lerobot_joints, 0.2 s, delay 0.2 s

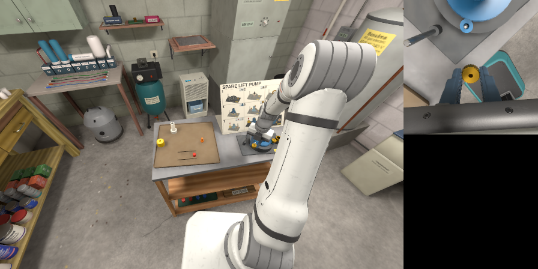R joints 13 27 117 1 36 -164, 511 -102 112, 0 1 -100, -48 -87 -1, 25. Torso joints 500. Base. Camera 3 154 730, 67 4 -74, 6 -100 0
{"j1.pos": 12.9, "j2.pos": 26.6, "j3.pos": 117.0, "j4.pos": 0.6, "j5.pos": 36.5, "j6.pos": -164.4, "grip.pos": 23, "t1.pos": 499.8, "forward.pos": 0.0, "left.pos": 0.0, "turn_left.pos": 0.0}

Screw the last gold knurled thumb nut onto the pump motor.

{"j1.pos": 14.4, "j2.pos": 33.2, "j3.pos": 106.2, "j4.pos": 0.2, "j5.pos": 40.7, "j6.pos": -168.1, "grip.pos": 17, "t1.pos": 499.9, "forward.pos": 0.0, "left.pos": 0.0, "turn_left.pos": 0.0}
